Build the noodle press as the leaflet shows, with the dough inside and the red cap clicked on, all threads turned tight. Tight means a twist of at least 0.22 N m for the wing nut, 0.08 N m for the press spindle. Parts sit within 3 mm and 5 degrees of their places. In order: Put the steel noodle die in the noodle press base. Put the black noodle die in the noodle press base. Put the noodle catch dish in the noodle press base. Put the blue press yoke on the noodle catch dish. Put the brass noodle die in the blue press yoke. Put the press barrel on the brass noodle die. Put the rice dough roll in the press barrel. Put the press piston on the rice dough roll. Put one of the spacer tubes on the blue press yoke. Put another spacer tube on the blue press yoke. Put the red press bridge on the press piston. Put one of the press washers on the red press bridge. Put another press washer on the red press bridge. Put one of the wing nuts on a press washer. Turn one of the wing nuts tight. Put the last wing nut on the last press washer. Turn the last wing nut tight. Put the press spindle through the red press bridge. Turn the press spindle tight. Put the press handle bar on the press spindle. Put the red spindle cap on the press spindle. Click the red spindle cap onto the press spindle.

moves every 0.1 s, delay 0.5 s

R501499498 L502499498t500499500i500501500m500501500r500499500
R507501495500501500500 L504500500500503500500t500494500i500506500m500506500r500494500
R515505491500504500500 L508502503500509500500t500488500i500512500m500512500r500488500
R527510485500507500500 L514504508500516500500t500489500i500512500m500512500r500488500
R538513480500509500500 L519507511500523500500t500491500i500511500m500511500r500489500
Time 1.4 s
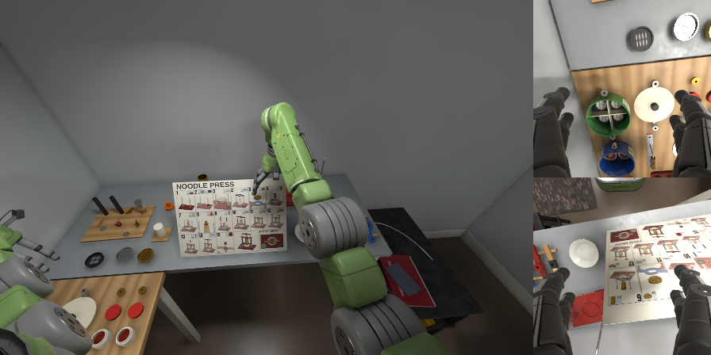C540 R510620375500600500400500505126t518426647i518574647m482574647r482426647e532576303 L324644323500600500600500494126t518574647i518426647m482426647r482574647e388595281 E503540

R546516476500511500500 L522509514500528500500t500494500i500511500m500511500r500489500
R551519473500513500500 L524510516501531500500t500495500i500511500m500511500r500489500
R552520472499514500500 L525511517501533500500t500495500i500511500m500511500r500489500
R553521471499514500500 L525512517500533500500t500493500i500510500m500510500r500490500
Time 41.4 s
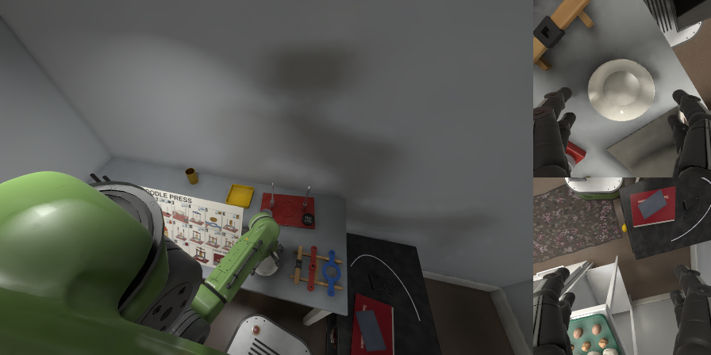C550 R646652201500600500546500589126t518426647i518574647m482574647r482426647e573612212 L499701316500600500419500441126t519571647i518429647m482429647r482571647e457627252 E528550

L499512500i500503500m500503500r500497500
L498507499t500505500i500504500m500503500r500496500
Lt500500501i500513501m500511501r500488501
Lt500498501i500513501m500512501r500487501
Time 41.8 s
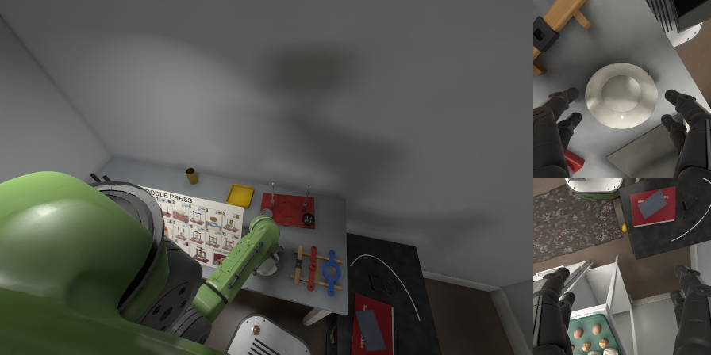C550 R646652201500600500546500589126t518426647i518574647m482574647r482426647e573612212 L500707315500600499419500441102t519559647i518441647m482440647r482560647e458629254 E528550

Lt500491501i500517501m500515500r500482501
Lt500491501i500518501m500516500r500481501
Li500519500m500517500r500479500
L500496500t499490500i500520500m500518500r500477500
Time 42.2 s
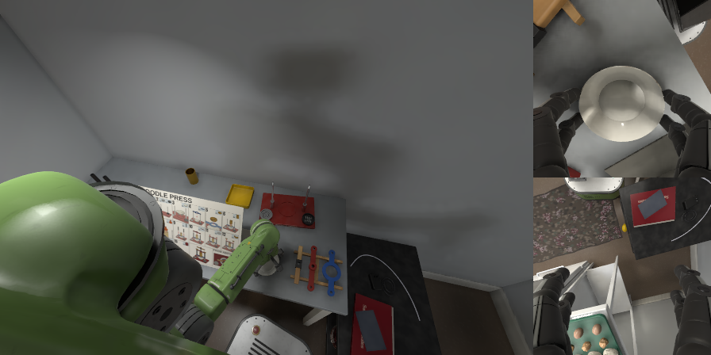C550 R646653201500600500546500589126t518426647i518574647m482574647r482426647e573612212 L500712315500600499419500441101t519559647i518442646m482443647r482558647e458630254 E528550

L500491500t499489501i500521500m500519500r500476500
L502484504500499500500
L506479510500498500500t500491501i500518500m500516500r500479501
L514479524500497500500t500493501i500516501m500514501r500481501
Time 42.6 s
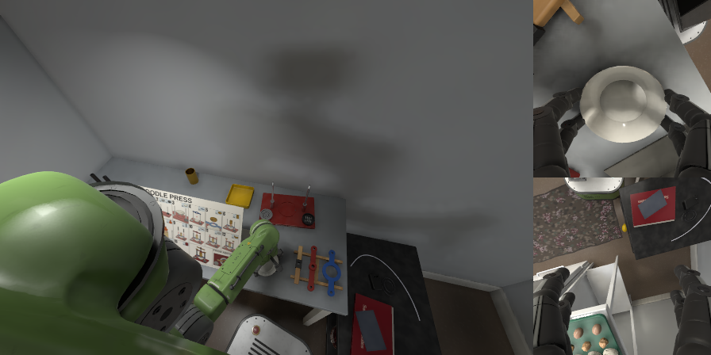C550 R646652201500600500546500589126t518426647i518574647m482574647r482426647e573612212 L500712315501600499419500441096t519557647i518446647m482446647r482558646e458629254 E528550

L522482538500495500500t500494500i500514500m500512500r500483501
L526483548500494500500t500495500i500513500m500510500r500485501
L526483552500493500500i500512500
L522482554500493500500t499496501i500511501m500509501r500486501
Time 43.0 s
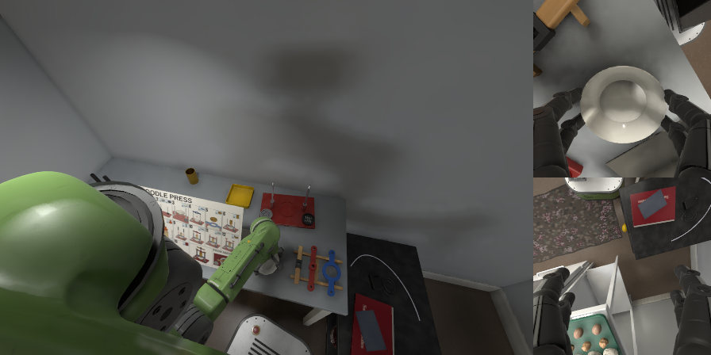C550 R646652201500600500546500589126t518426647i518574647m482574647r482426647e573612212 L502706317500600500420500440096t519557647i518446647m482447647r482557646e459628255 E528550

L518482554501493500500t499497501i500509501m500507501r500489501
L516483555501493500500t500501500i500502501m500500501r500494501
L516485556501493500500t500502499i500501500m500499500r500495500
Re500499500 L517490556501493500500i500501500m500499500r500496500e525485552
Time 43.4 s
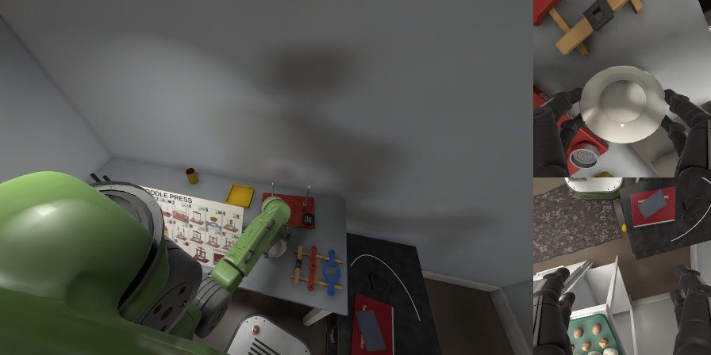C550 R646652201500600500546500589126t518426647i518574647m482574647r482426647e573612212 L512699335500600499425500434096t519557647i518446646m482447647r482557646e470627272 E528550

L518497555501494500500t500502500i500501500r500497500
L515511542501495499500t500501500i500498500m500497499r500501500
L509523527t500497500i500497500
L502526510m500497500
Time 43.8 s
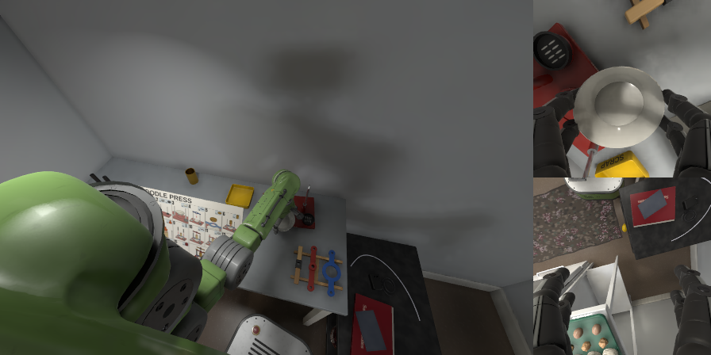C550 R646652201500600500546500589126t518426647i518574647m482574647r482426647e573612212 L519693358500600499432499427093t519557647i518448647m482449647r482555647e481621293 E528550

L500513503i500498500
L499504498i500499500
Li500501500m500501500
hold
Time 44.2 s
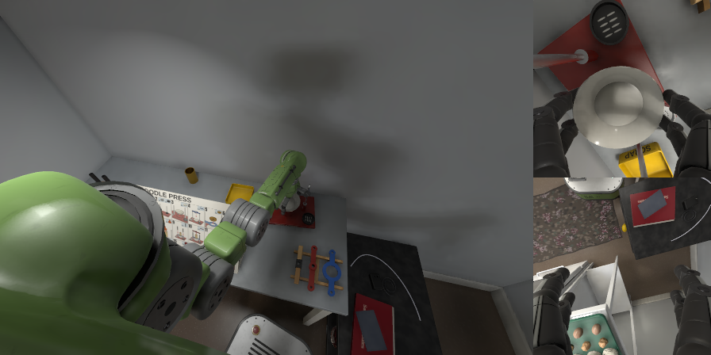C550 R646651200500600500546500589126t518426647i518574647m482574647r482426647e572611211 L525696376500600498438498422096t519557647i518446647m482446646r482555646e489614310 E528550

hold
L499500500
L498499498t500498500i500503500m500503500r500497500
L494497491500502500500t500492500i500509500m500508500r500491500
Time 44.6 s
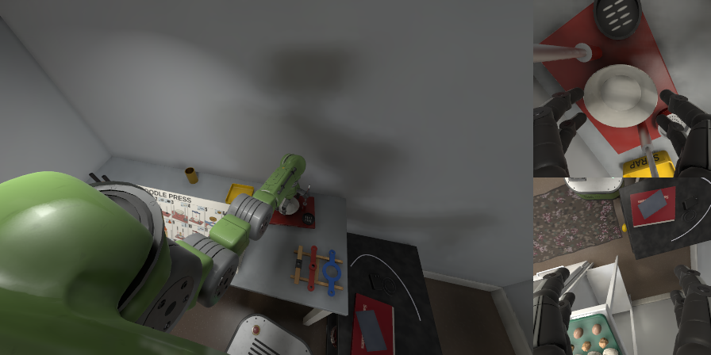C550 R646651200500600500546500589126t518426647i518574647m482574647r482426647e573611212 L526699377500600500438500422095t519555647i518444647m482444647r482556646e490615312 E528550

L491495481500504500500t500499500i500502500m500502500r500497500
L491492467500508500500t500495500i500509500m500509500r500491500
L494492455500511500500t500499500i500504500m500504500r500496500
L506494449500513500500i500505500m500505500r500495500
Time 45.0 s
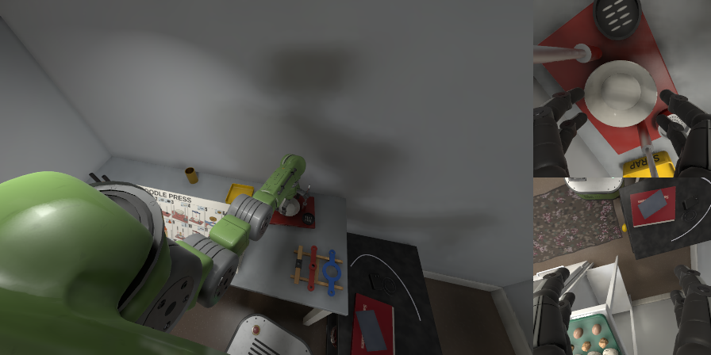C550 R646651200500600500546500589126t518426647i518574647m482574647r482426647e572611211 L526699377500600500437500422093t519554647i518445647m482445647r482555646e490615311 E528550

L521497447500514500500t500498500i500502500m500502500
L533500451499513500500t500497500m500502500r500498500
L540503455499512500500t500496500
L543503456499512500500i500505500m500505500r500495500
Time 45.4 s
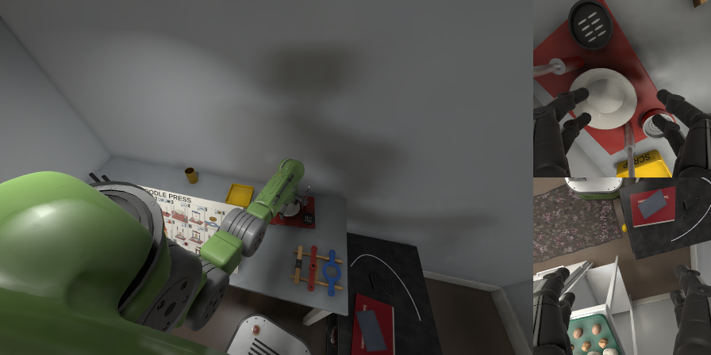C550 R646651200500600500546500589126t518426647i518574647m482574647r482426647e573611211 L523697365500600500430500429079t519549647i518454647m482453647r482547646e485620298 E528550

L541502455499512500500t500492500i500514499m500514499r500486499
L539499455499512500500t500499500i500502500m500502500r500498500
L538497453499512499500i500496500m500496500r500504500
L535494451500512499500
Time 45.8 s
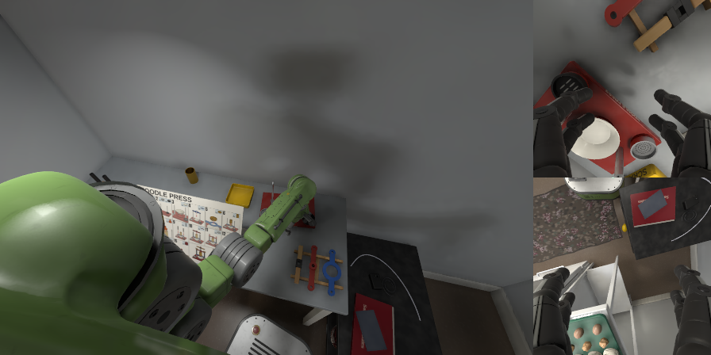C550 R646651201500600500546500589126t518426647i518574647m482574647r482426647e573611212 L535696345500600501418500443075t519546647i518455647m482455647r482545646e485623287 E528550

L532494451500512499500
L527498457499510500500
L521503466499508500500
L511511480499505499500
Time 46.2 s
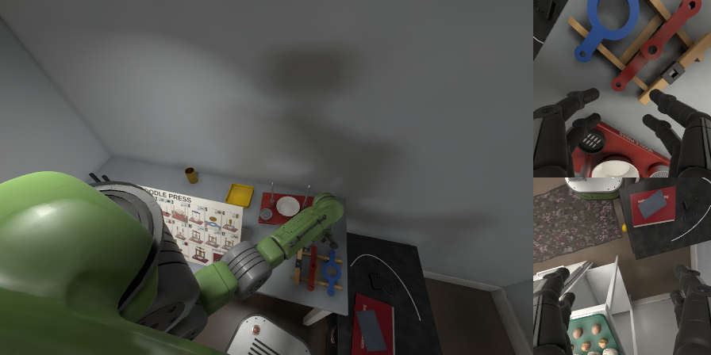C550 R646651201500600500546500589126t518426647i518574647m482574647r482426647e572611212 L552696326499600500409500458067t519543647i518460646m482461647r482539646e490622281 E528550

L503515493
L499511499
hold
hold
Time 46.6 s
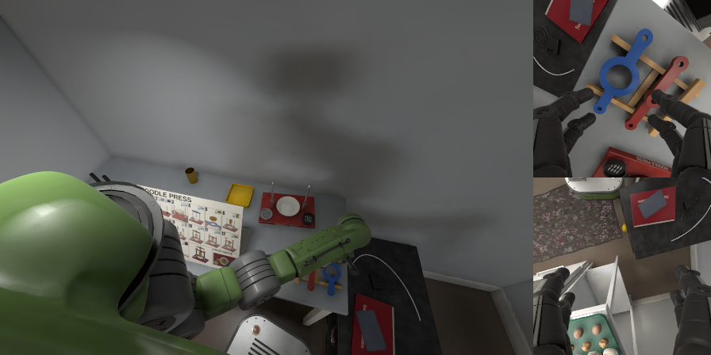C550 R646651201500600500546500589126t518426647i518574647m482574647r482426647e572611212 L564696308499600500404499472072t519544647i518456646m482457646r482543646e495621276 E528550

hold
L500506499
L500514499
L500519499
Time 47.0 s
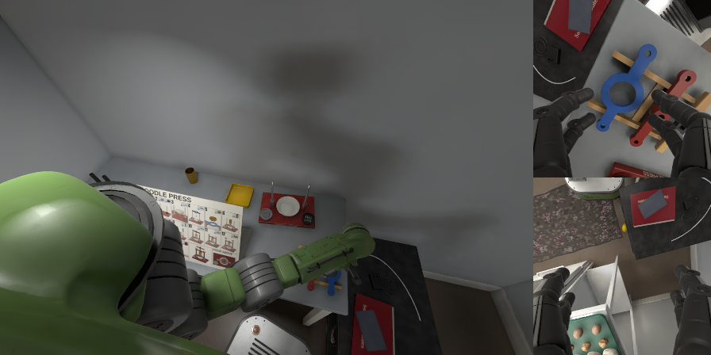C550 R645651201500600500546500589126t518426647i518574647m482574647r482426647e572611212 L565700306500600500403500474072t519544647i518456646m482456646r482543646e495623276 E528550

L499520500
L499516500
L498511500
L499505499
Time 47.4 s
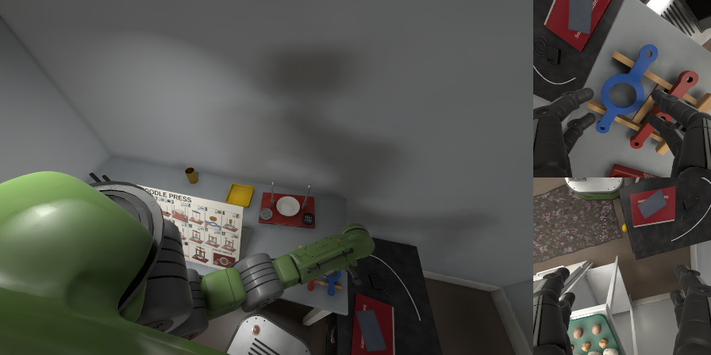C550 R646651201500600500546500589126t518426647i518574647m482574647r482426647e572611212 L565703306500600500403500474072t519544647i518456646m482456646r482543646e496623276 E528550

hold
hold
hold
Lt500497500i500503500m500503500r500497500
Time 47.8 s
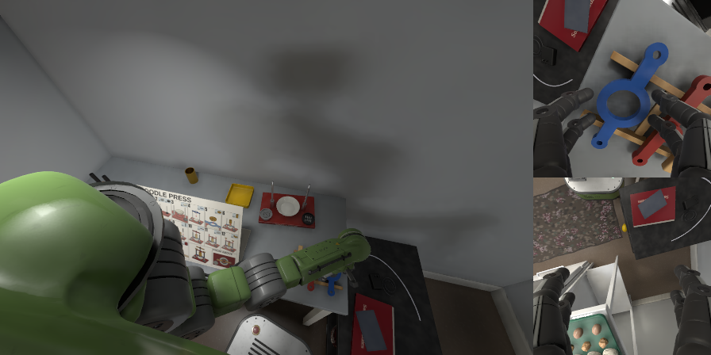C550 R645651201500600500546500589126t518426647i518574647m482574647r482426647e572611212 L565710306500600500403500474072t519544647i518456646m482456646r482543646e497625277 E528550

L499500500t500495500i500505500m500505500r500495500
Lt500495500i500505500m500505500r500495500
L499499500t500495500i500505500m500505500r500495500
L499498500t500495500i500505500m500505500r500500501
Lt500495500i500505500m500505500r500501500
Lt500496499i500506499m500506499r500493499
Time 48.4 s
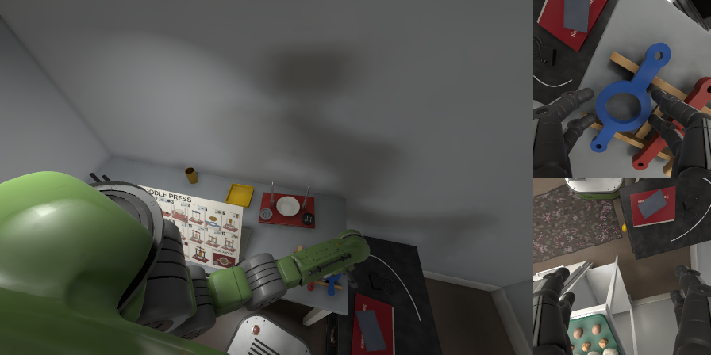C550 R645651201500600500546500589126t518426647i518574647m482574647r482426647e572611212 L565711306500600500404500474069t519543647i518457646m482458646r482542646e498625277 E528550

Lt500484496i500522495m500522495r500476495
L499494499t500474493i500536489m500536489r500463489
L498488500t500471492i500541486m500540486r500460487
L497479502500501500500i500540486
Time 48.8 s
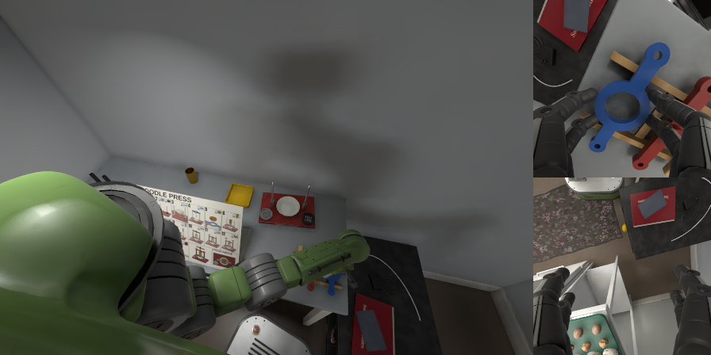C550 R645651201500600500546500589126t518426647i518574647m482574647r482426647e572611212 L565711306500600500404500474059t519538647i518463647m482463647r482539647e497625277 E528550

L495470507500504500500t499472492e494496500
L489464519501511500500e492497503
L481462532500519500500
L476463540500524501500
L474464544500526501500
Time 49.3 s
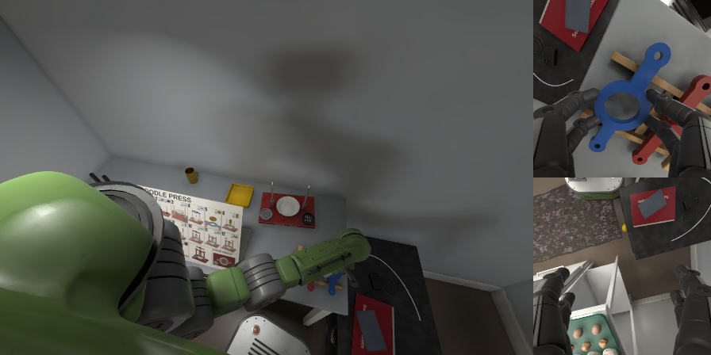C550 R645651201500600500546500589126t518426647i518574647m482574647r482426647e572611212 L565706306500600500403500474055t519536646i518464646m482465646r482537646e496624276 E528550

L474465545500527500500
L473465545500527500500
L474464545501527500500
L474464545501527501500
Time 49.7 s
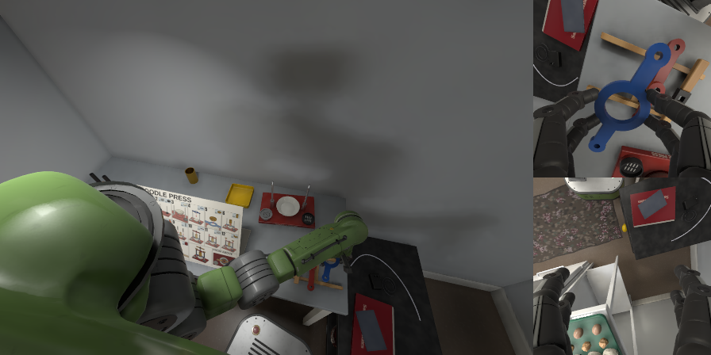C550 R645651201500600500546500589126t518426647i518574647m482574647r482426647e572611212 L559692318500600500400500498055t519536646i518464646m482465646r482536646e492622279 E528550

L474464544501526501500
L474464545500526501500
L473465545500526500500
L474465545500526500500
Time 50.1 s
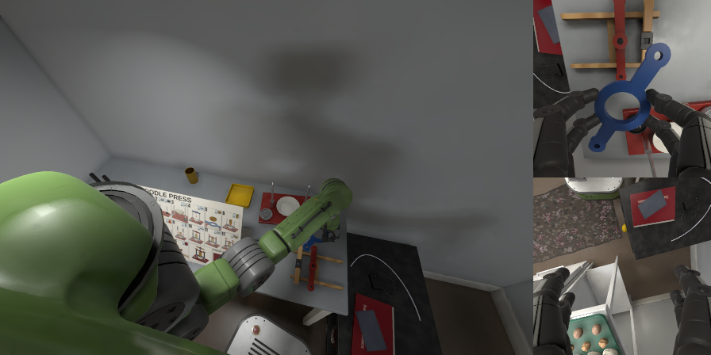C550 R646651201500600500546500589126t518426647i518574647m482574647r482426647e572611212 L548677337501600500407501536055t519536646i518464646m482465646r482536646e490618285 E528550

L473465544501526500500
L475467542501526500500
L478483535501522500500
L483500526501516501500
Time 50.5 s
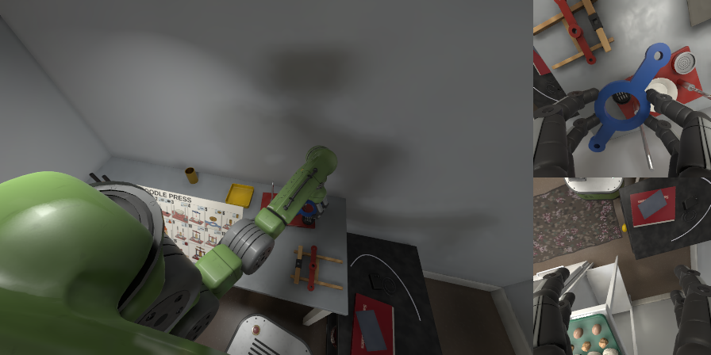C550 R646651200500600500546500589126t518426647i518574647m482574647r482426647e572611212 L538663356500600499427501568055t519536646i518464646m482465646r482536646e490612296 E528550

L490513514501509501500
L497516504
L499511499
hold
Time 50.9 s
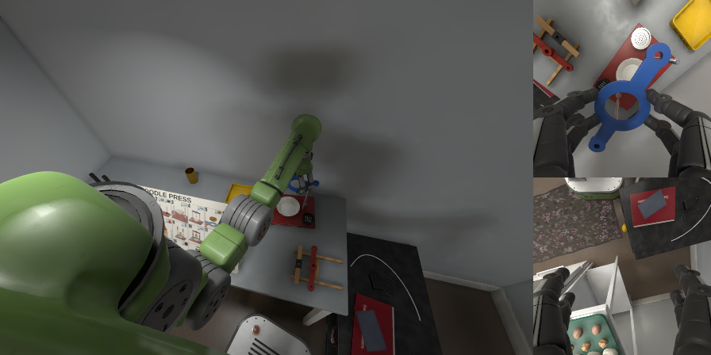C550 R646651200500600500546500589126t518426647i518574647m482574647r482426647e573611212 L528651373501600499456501590055t519536646i518464646m482465646r482536646e490605308 E528550

hold
hold
L499499499
L500501499
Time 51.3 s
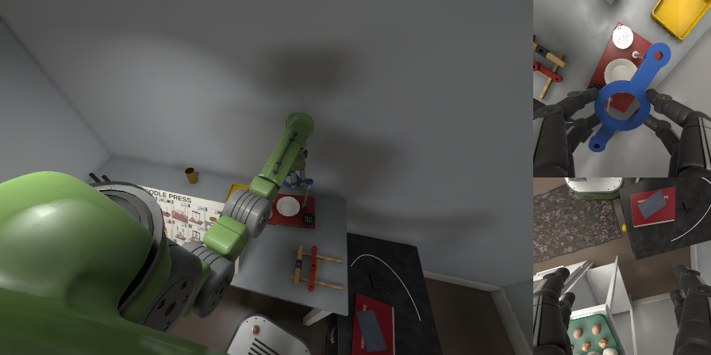C550 R646651200500600500546500589126t518426647i518574647m482574647r482426647e572611211 L526657377499600500464500593055t519536646i518464646m482465646r482536646e490608310 E528550

L501503499500499500500
L501504499500498500500
L500505499
L499505499
L499505499500500499500
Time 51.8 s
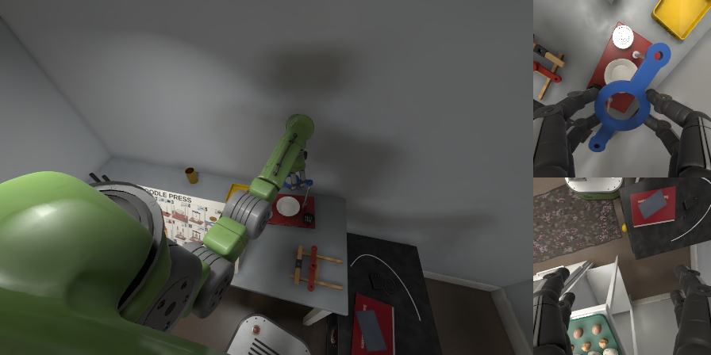C550 R646651200500600500546500589126t518426647i518574647m482574647r482426647e573611212 L526657377500600500463500593055t519536646i518464646m482465646r482536646e490608310 E528550

L499504499
L498505499
L499505499
L499505499
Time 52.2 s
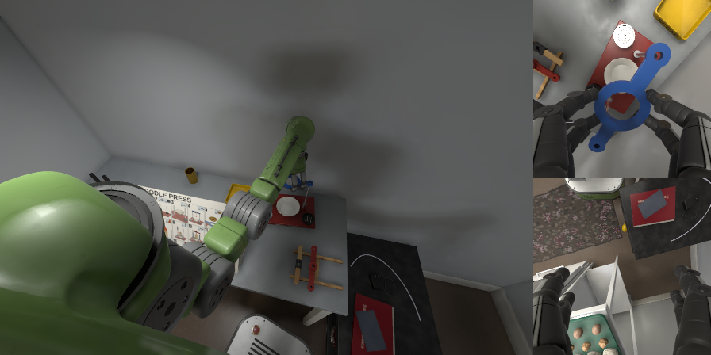C550 R646651200500600500546500589126t518426647i518574647m482574647r482426647e572611211 L526659377499600500462500592055t519536646i518464646m482465646r482536646e490609310 E528550

L499504499
L499504499
L499505499
L499505499
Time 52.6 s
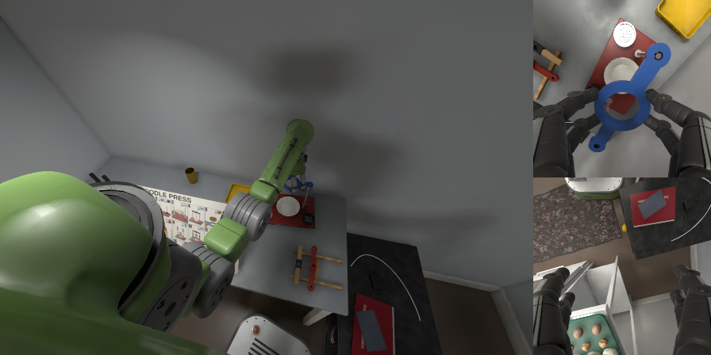C550 R646651200500600500546500589126t518426647i518574647m482574647r482426647e573611211 L526662377500600500462500592055t519536646i518464646m482465646r482536646e490610309 E528550

L499503499
hold
hold
L499502499
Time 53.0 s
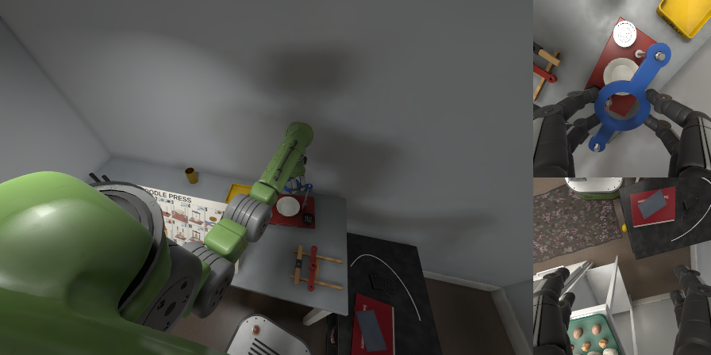C550 R646651200500600500546500589126t518426647i518574647m482574647r482426647e572611211 L527664376500600500462500592055t519536646i518464646m482465646r482536646e489611309 E528550

L499509499
L499518499
L499528499
L499533499
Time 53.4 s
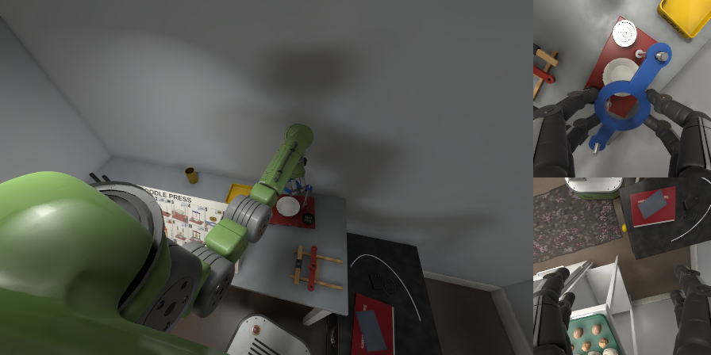C550 R646651200500600500546500589126t518426647i518574647m482574647r482426647e573611212 L527665377500600500462500592055t519536646i518464646m482465646r482536646e490612309 E528550

L498535499
L499535499
L499534499
L499532499
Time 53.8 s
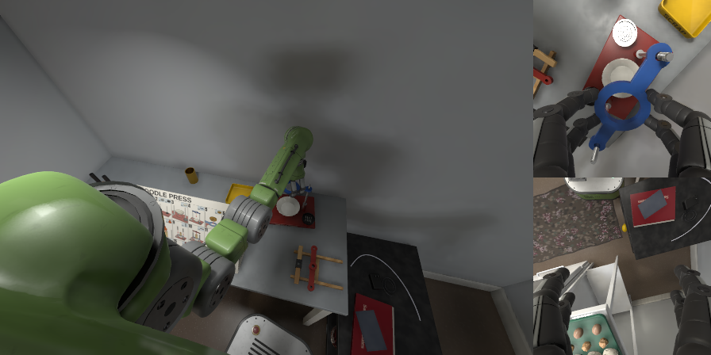C550 R646651200500600500546500589126t518426647i518574647m482574647r482426647e573611212 L527671377500600500462500592055t519536646i518464646m482465646r482537646e490614309 E528550

L499525499
L499517499i501539486m501539486r501461487
L499508499i501539486m501539486r501461487
Li501539486m501539486r501461487
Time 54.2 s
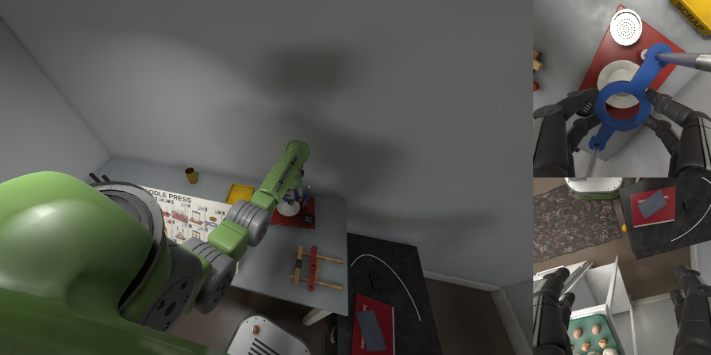C550 R646651200500600500546500589126t518426647i518574647m482574647r482426647e573611211 L527686376500600499462501592055t519536646i518465646m482465646r482537646e489618309 E528550

Li501539486m501539486r501461487
Li501539486m501539486r501461487
Lt499479495i501530492m501530491r501470492
Lt500493499i500511499m500511499r500489499
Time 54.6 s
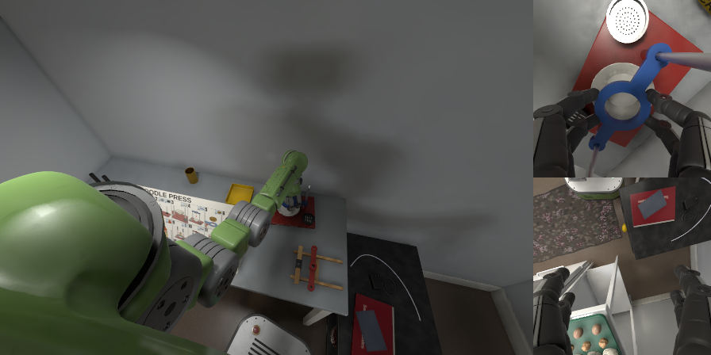C550 R646651200500600500546500589126t518426647i518574647m482574647r482426647e573611211 L527696376500600500462500592055t519536646i518465646m482465646r482537646e490620310 E528550

Lt500501500i500499500m500499500r500501500
L499499499t500501500i500499500m500499500r500501500
Lt500501500i500499500m500499500r500501500
Lt500501500i500498500m500498500r500501500
L499498499t500505500i500495500m500494500r500505500
L499490499t499509500i500491500m500490500r500508500
L498481500t499507500i500493500m500493500r500506500e499500499
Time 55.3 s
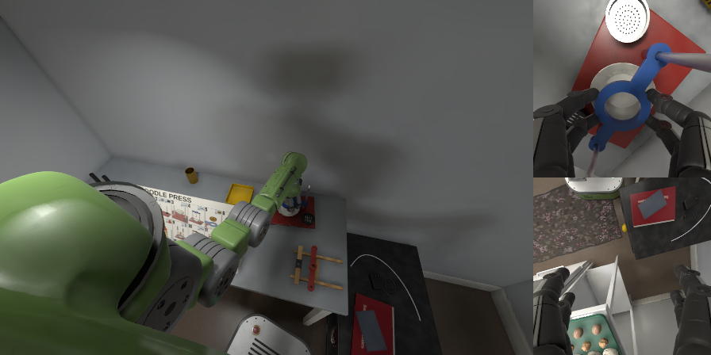C550 R646651200500600500546500589126t518426647i518574647m482574647r482426647e573611212 L527696377500600500462500592060t519538646i518462646m482463646r482539646e490620310 E528550

L494469500t499503500i500496500r500503500e497499498
L489460500500499500500
L480455500500498500500
L470454500499498500500
L463454500499498500500
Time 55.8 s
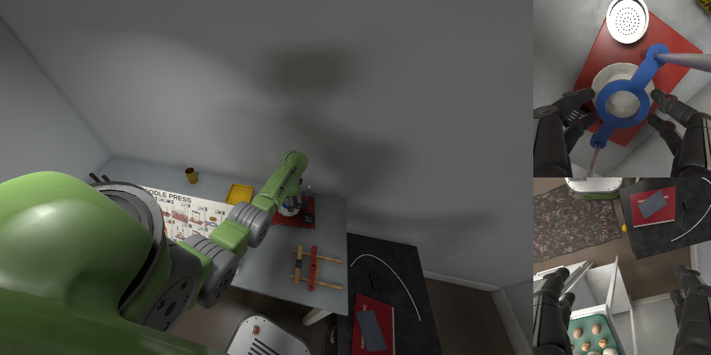C550 R646651200500600500546500589126t518426647i518574647m482574647r482426647e572611211 L526692376500600500462500592075t519546647i518455646m482455647r482546646e489620309 E528550

L458458498499497501500
L456467495499497501500
L458476493499498500500
L464485493499498500500
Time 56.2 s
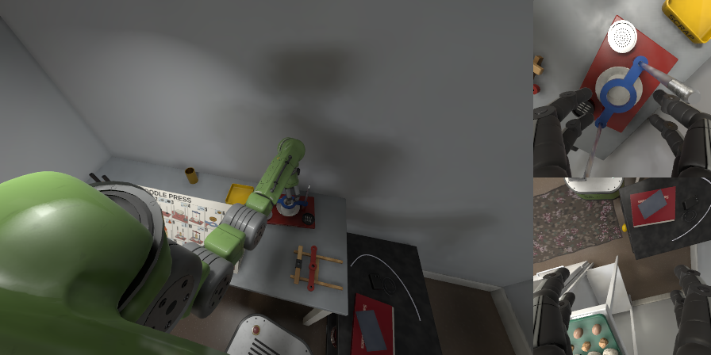C550 R646651200500600500546500589126t518426647i518574647m482574647r482426647e572611212 L519674377501600501460500592076t518546647i518454646m482454646r482546646e485618307 E528550

L473492494
L485496496
hold
hold
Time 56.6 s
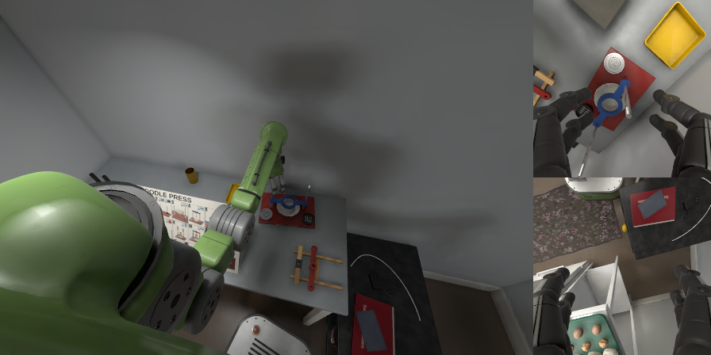C550 R646651200500600500546500589126t518426647i518574647m482574647r482426647e573611212 L503660375501600500457500590076t518546647i518454646m482454646r482546646e478615304 E528550

hold
hold
hold
B500503500
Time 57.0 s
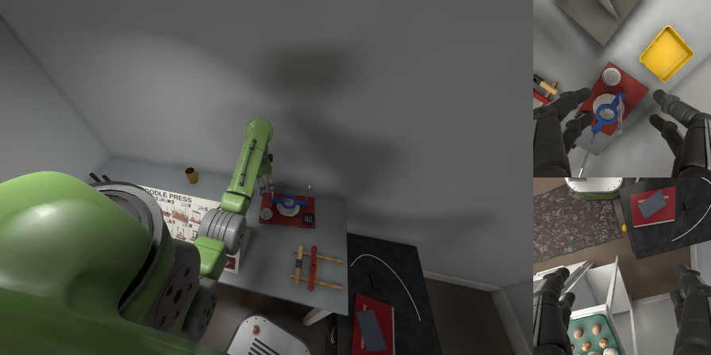C550 R646651201500600500546500589126t518426647i518574647m482574647r482426647e573611212 L496658374500600500456500590076t518546647i518454646m482454646r482546646e475615302 E528550

B500512500
L498500500 B501525500
B501538500
B501548500
B501556500
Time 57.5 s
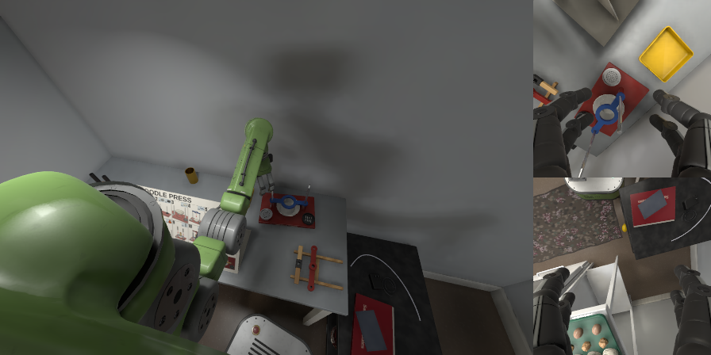C550 R646651200500600500546500589126t518426647i518574647m482574647r482426647e572611212 L496658374500600500456500590076t518546647i518454646m482454646r482546646e475615302 E528550

B502560500
B502561500
B501558500
B501551500
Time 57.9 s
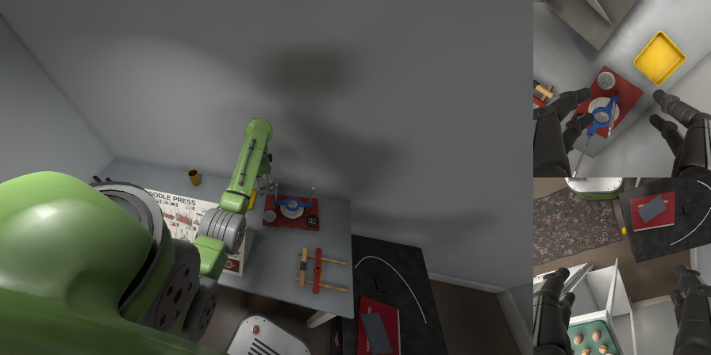C550 R644652201500600500546500589126t518426647i518574647m482574647r482426647e567611215 L494658375500600500456500590076t518546647i518454646m482454646r482546646e469615305 E528550

B501542500
B501531500
B500518500
hold
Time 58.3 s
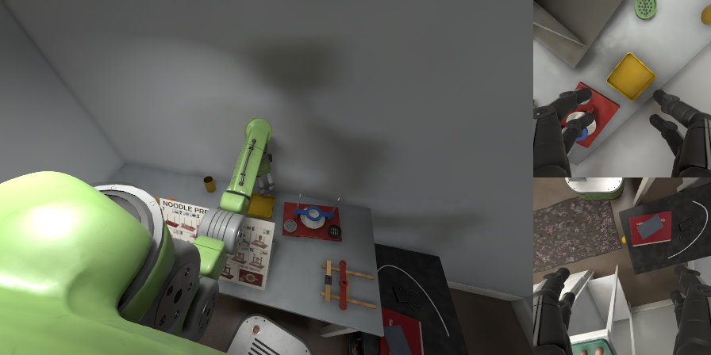C550 R646651200500600500546500589126t518426647i518574647m482574647r482426647e571611212 L496658374500600499456501590076t518546647i518454646m482454646r482546646e474615303 E528550

hold
hold
hold
hold
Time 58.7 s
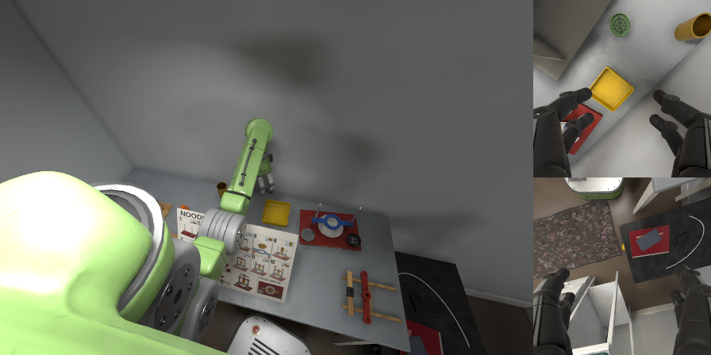C550 R647651200501600500546500589126t518426647i518574647m482574647r482426647e574611211 L496658373501600499456501590076t518546647i518454646m482454646r482546646e476615301 E528550

hold
hold
hold
hold
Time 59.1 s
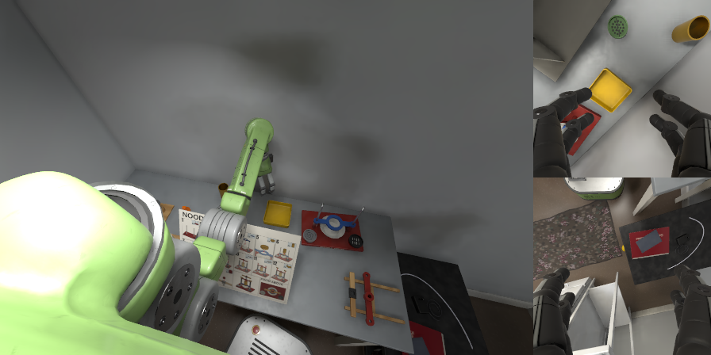C550 R645652201500600500546500589126t518426647i518574647m482574647r482426647e572611212 L495658374500600500456500590076t518546647i518454646m482454646r482546646e474615303 E528550

hold
L491500497500499500500t500499500i500501500m500501500r500499500
L478503497t500493500i500510500m500510500r500490500
L464505496500498500500t500498500i500503500m500502500r500498500
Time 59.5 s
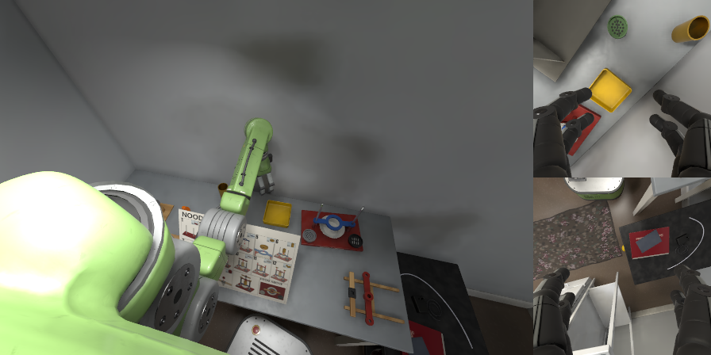C550 R646651200500600500546500589126t518426647i518574647m482574647r482426647e573611211 L496658374500600499456501590076t518546647i518454646m482454646r482546646e475615302 E528550

L454506495500497500500t500493500i500509500m500509500r500491500
L446507495500496500500t500501500i500497500m500498500r500502500
L442509494500496500500
L441509494500496500500m500496500r500504500
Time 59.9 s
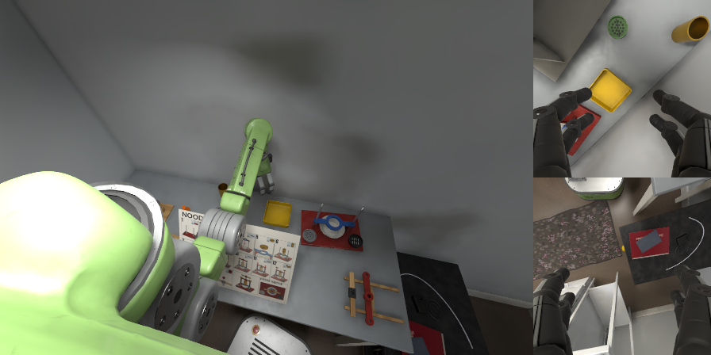C550 R645652200500600500546500589126t518426647i518574647m482574647r482426647e572611212 L493658374500600500455500589075t518546647i518455646m482455646r482546646e473616301 E528550

L441509494500496501500
L441509496500496501500
L440510496500496501500
L440509498501496501500
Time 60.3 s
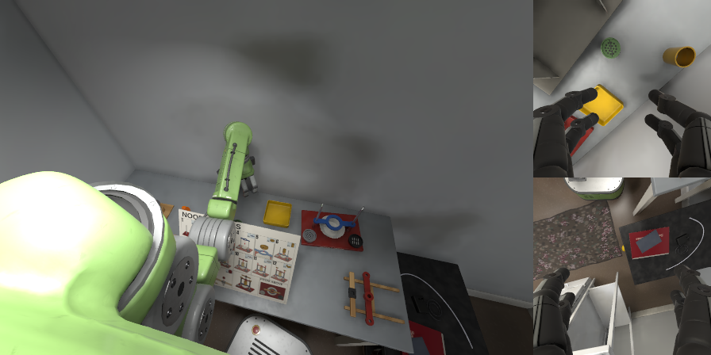C550 R646651200500600500546500589126t518426647i518574647m482574647r482426647e573611212 L474661372501600500451501587065t518541647i518460647m482460647r482540647e466619297 E528550

L441510498501496501500
L441511496500496501500
L443512493500496501500
L448515483500495501500
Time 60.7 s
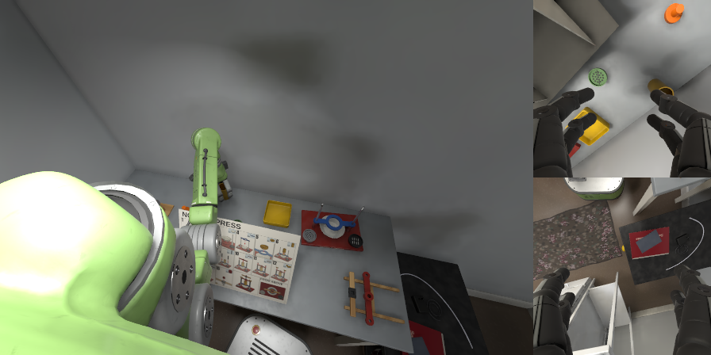C550 R646651201500600500546500589126t518426647i518574647m482574647r482426647e573611212 L446666370501600499445501584070t518543647i518457646m482458647r482543647e458621296 E528550

L453517472501495501500
Re500499500 L460519461501495501500e492517478
L465519455500496501500
L470520452500496501500
